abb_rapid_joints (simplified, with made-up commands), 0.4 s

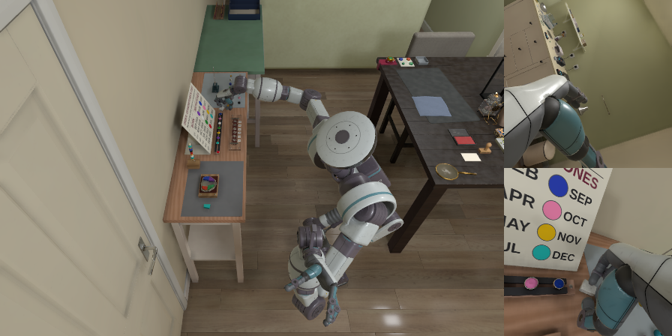R joints -15 71 64 91 59 -68 31, 521 -903 22, 3 -3 -100, 70 -71 4, 15, tips 24 33 133, 26 83 135, 9 54 93. L joints 76 24 9 142 -53 -99 103, 523 553 419, 77 62 17, 61 -79 11, 119, tips 21 13 152, 30 -130 154, 6 -130 154. Torso joints 290. Base. Camera 768 845 1434, -16 -63 -76, -97 25 -1
T_ROB_R: MoveAbsJ [-14.7,71.2,64.1,91.1,58.6,-67.8,30.8], v10, fine, tool0;
T_ROB_R: g_MoveTo 15.0;
T_ROB_R: Set_thumb [23.9,33.1,133.1];
T_ROB_R: Set_index [25.6,82.6,135.4];
T_ROB_R: Set_middle [8.7,54.3,92.8];
T_ROB_L: MoveAbsJ [76.5,24.3,9.4,141.5,-52.8,-99.1,102.7], v10, fine, tool0;
T_ROB_L: g_MoveTo 119.0;
T_ROB_L: Set_thumb [21.4,13.5,151.9];
T_ROB_L: Set_index [29.9,-129.6,153.6];
T_ROB_L: Set_middle [5.8,-130.1,154.5];
Set_torso [289.8];
Set_base [0.0,0.0,0.0];

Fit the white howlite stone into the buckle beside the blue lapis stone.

T_ROB_R: MoveAbsJ [-15.2,71.6,63.0,91.3,56.0,-66.7,31.8], v30, fine, tool0;
T_ROB_R: g_MoveTo 15.6;
T_ROB_R: Set_index [25.3,82.6,135.3];
T_ROB_R: Set_middle [8.7,54.4,93.0];
Set_base [0.1,0.1,0.0];
